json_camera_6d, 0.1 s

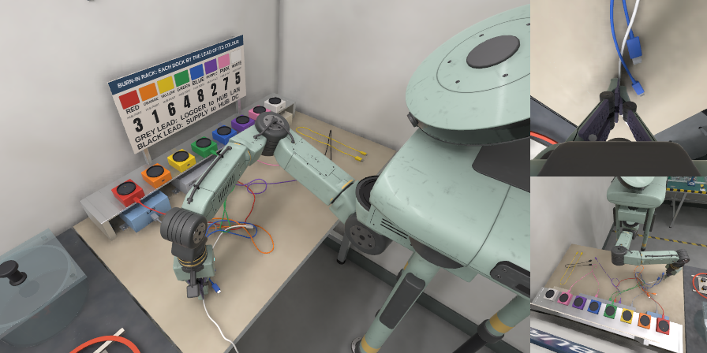R -157 283 751, 1 74 67, 99 -10 10, 0. Base. Camera 1582, -1 -74 -67
{"arm": {"position": [-0.157, 0.283, 0.751], "rotation": [-0.137, -0.662, 0.737, 0.991, -0.097, 0.097], "gripper": 0.000}, "base": [0.000, 0.000, 0.000]}

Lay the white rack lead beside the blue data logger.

{"arm": {"position": [-0.152, 0.297, 0.737], "rotation": [-0.142, -0.662, 0.736, 0.990, -0.101, 0.101], "gripper": 0.000}, "base": [0.000, 0.000, 0.000]}
